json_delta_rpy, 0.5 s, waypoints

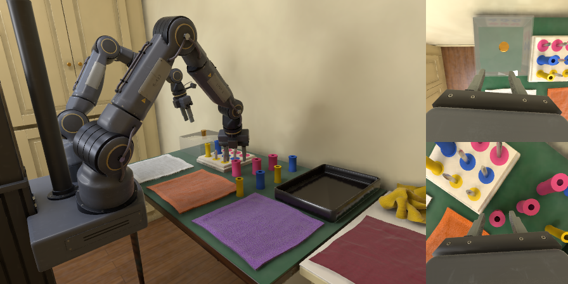R 554 -135 72, 26 22 -94, 65 -76 0, 54. L 595 256 178, 26 -2 -97, -9 -100 0, 53. Base. Camera -96 -868 412, 57 77 -27, 79 -61 -7

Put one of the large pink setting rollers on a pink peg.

{"right": {"position": {"x": -0.1, "y": -0.5, "z": -28.1}, "rotation": {"roll": 0.0, "pitch": -0.1, "yaw": 0.0}}, "left": {"position": {"x": 0.0, "y": 0.0, "z": 0.1}}, "base": {"forward": -0.1, "left": -0.1, "turn_left": 0.0}}
